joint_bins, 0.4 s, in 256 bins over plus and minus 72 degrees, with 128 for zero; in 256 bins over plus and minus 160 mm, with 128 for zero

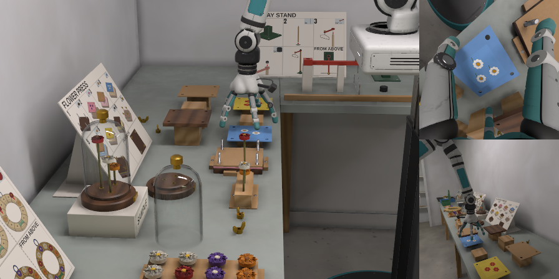R joints 5 42 121 2 16 -8, 479 -37 86, 1 1 -100, 100 1 1, 158, tips 0 -90 147, 108 -35 134, 53 72 147, -53 73 147, -111 -36 131. Torso joints 864. Base. Camera 410 1856 730, 9 -93 -35, -100 -9 -1

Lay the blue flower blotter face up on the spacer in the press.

130 134 126 126 125 127 255 128 128 128 128 128 128 128 128 128 128 128 128 128 128 128 128 128 128 128
